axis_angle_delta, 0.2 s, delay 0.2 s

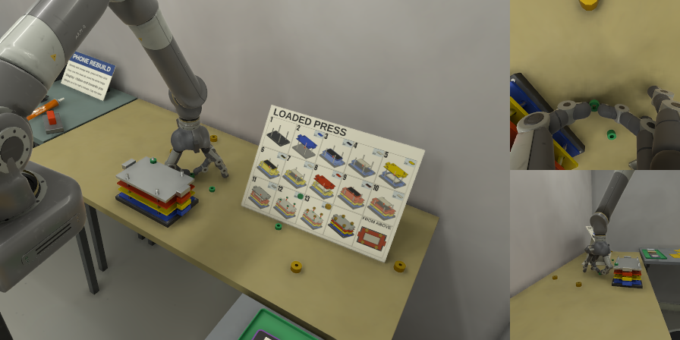R 630 -1 19, 2 -1 -100, 77 -64 2, 10, tips 0 -18 159, 30 98 174, 0 14 160, -30 98 174. Base. Camera -243 -576 794, 75 31 -58, 43 -90 7

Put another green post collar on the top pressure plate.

position: 0.0 0.0 1.1; rotation: 0.39 0.91 0.12 0.1; gripper: 0.0; thumb: 0.0 0.9 -0.5; index: 0.0 -0.3 0.2; middle: 0.0 -1.4 -0.8; ring: 0.0 -0.3 0.2
base: 0.0 0.0 0.0
